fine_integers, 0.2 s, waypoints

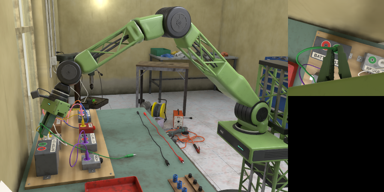R 1078 310 981, 41 29 -86, 57 -82 0, 10. Base. Camera 882 1216 1374, -18 -95 -27, -98 18 2
107768,31047,98086,-27540,-8683,-7416,1029,0,0,0

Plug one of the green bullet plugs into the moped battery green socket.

107682,30999,97587,-27546,-8690,-7408,3,-5,11,0
